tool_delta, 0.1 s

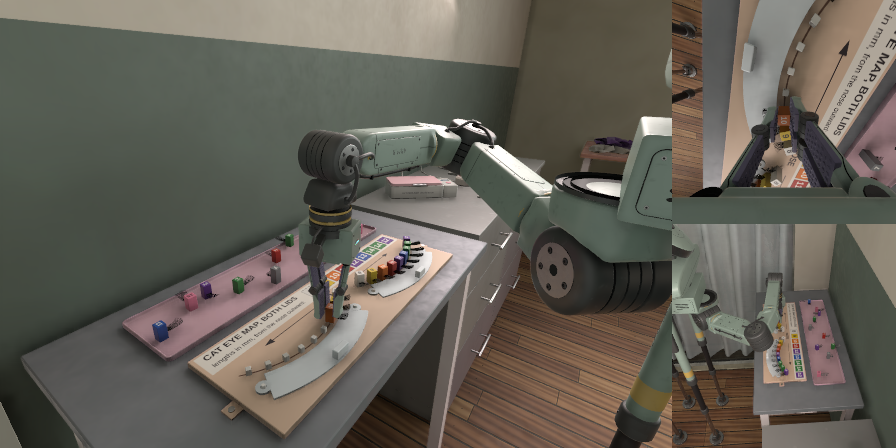R -7 351 502, 0 100 0, -94 0 33, 14. Base. Camera 391, 0 38 92, 100 -1 0

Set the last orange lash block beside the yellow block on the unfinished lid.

R500500504500500500494 B500500500
